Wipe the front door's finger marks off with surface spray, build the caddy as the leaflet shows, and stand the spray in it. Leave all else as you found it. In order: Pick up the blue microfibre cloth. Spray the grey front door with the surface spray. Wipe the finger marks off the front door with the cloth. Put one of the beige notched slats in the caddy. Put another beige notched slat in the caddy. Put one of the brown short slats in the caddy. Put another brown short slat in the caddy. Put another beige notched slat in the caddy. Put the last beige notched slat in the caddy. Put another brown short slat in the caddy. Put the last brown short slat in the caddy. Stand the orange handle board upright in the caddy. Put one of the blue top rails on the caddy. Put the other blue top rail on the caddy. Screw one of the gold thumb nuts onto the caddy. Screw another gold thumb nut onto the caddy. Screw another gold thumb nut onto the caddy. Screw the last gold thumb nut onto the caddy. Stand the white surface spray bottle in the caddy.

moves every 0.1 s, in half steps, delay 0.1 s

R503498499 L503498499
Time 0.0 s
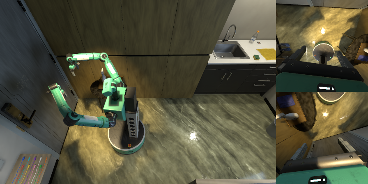C551 R308802577500600499485499401110e394770607 L301807472500600499514501599110e358767400

B500500498
B501501493
B503503486
B505505479
B506506473
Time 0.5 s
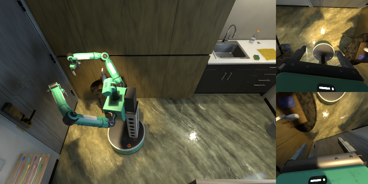C551 R311802581500600499482499402110e397770608 L300806477500600499518501598110e353767402

B508508466
B509509460
B510510454
B511511447
B513512442
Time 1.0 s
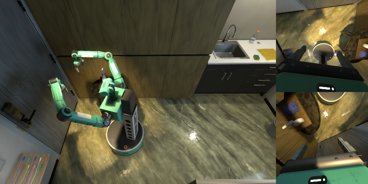C551 R321802597500600499466499406110e411770611 L294807496500600499533501594110e335767414

B514513437
B515514433
B516515428
B517516424
B517517422
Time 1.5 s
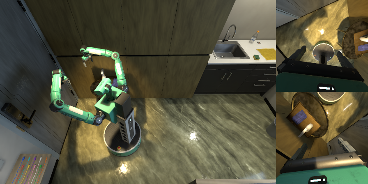C551 R344802620500600499444499417110e434770610 L291807529500600499556501583110e311767439

B518517419
B519517416
B519517415
B519518414
B520518414
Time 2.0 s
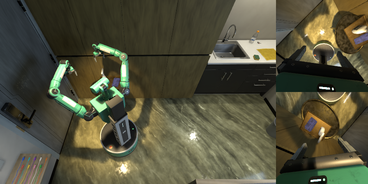C551 R378802639500600499421499439110e461770601 L300807568500600499579501562110e291767477

B520518415
B519518415
B518517416
B519517417
B518517420
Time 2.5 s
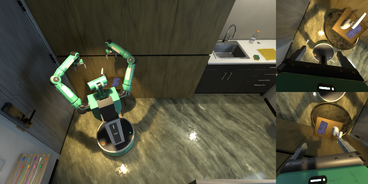C551 R416802646499600500406499466110e484770585 L320806603500600500594501534110e283767519

B517516424
B516515427
B516514431
B515514435
B513513440
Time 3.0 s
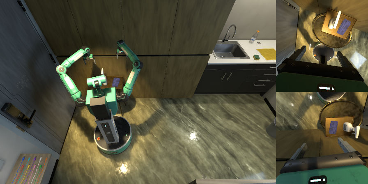C551 R449802643499600500400499492110e498770566 L345807627499600500600501508110e287767555

B512511446
B511510451
B509509457
B507508463
B507507470
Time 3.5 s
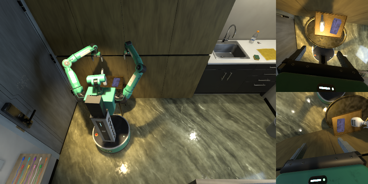C551 R470802636499600500400499510110e505770551 L365807638499600500600501491110e296767578

B505505478
B504504483
B502502490
hold
hold
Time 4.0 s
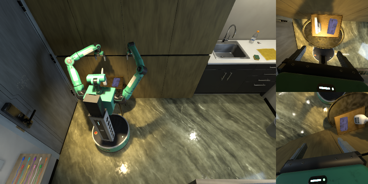C551 R476802633499600500401499515110e506770547 L371807641499600500599501485110e299767585

hold
hold
hold
R499496497 L499496497
R499484497e497486505 L499484497e502488504
R499466497e497468505 L499466497e502470504
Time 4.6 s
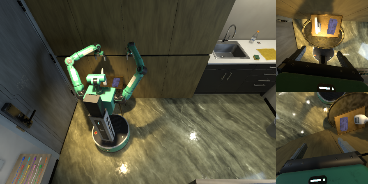C551 R476802633499600500401499515110e506769547 L371806641499600500599501485110e299766584

R498450496e497458505 L499452497e504458505
R498448496e496458507 L498448496e505458503
R498452499e496460507 L499452497e505460503
R498464499e499462506 L498464499e502462504
R498480499e501474505 L498480499e501474505
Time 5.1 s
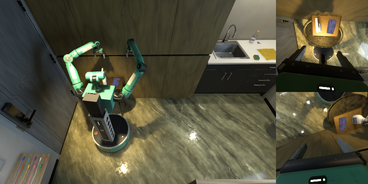C551 R476789633499600500401499515110e506757547 L371794641499600500599501485110e299755584

R499492497
hold
hold
hold
hold
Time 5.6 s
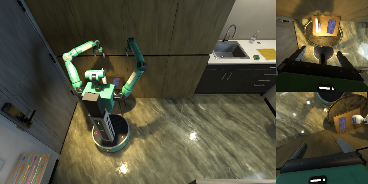C551 R476788633499600500401499515110e506756547 L371793641499600500599501485110e299753584

R499500497
R499506497499500502500
R499516497499500506500
R499528497497502512500
R499538497495504516500
R499548495494504518500e535540511
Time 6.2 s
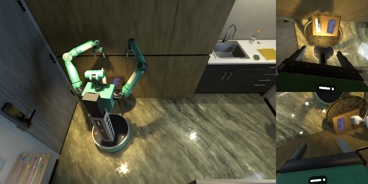C551 R476792633495600499401495516110e509758547 L371793641499600500599501485110e299753584

R496556491494504522500e543550509
R498564487491506527500e548558505
R498568483489508531500e552564502
R497572477488510532500e558572497
R496572472489514535500e560578489
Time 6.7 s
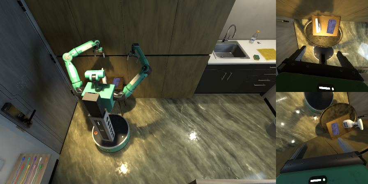C551 R475809630470595491407473523110e524775547 L371793641499600500599501485110e299753584

R494572466487516539500e560584480
R495568460484518539500e558588472
R497564454482520538500e556592463
R500558449481524540500e554594451
R503550444480528542500e551592437
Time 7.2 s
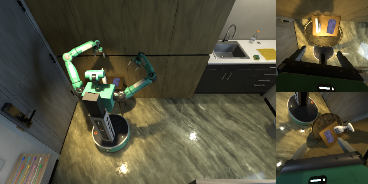C551 R475828620438577487426448543110e540799537 L371793641499600500599501485110e299753584

R508542442480530542500e545586422
R515534442480532542500e537580417
R523526444479534541500e529570406
R531520446479538541500e522564399
R540514451479540541500e514554392
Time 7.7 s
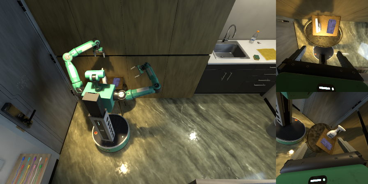C551 R480838606411546499467438571110e549819512 L371793641499600500599501485110e299753584

R549510452480540539500
R553506452481542537500
R558502453482544536500
R559502454481544533500e482514388
R562500453481544533500e477502389
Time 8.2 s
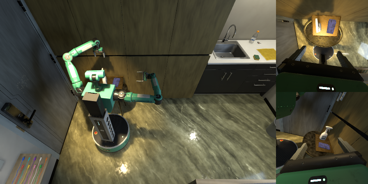C551 R494841593406515530519450584110e547828480 L371793641499600500599501485110e299753585

R560498452483540529500e471494400
R560498452482540527500e467488402
R558494453484540523500e460484410
R555494453485538521500e456476416
R550494455486534520500e457472424
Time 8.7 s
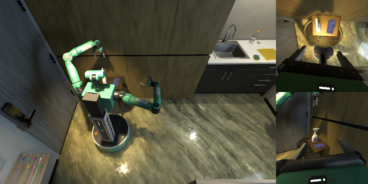C551 R510841582420501560557471577110e540825458 L371793641499600500599501485110e299753585

R547496456487532518500e458472434
R542492460488530516500e458472441
R537492461489526515500e463470453
R530494464489522510500e464474458
R527492469492520509500e467472465
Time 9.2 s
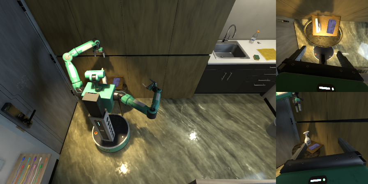C551 R523840570442499582582492557110e526816438 L371792641499600500599501485110e299753585

R521494475493518508500
R514494480494512506500
R509496484498508503500
R506496490499506502500
hold
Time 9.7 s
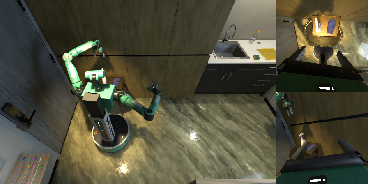C551 R528839565453500588588500547110e520813433 L371793641499600500599501485110e299753585

hold
hold
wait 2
R498496496
R496496495
hold
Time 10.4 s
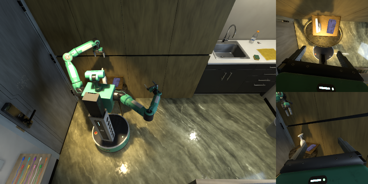C551 R528838564454500589589500546110e520813432 L371793641499600500599501485110e299753585

hold
hold
L508516498500484500496
L518534497500468500491
L523542497500462500500
L522540499500460500487
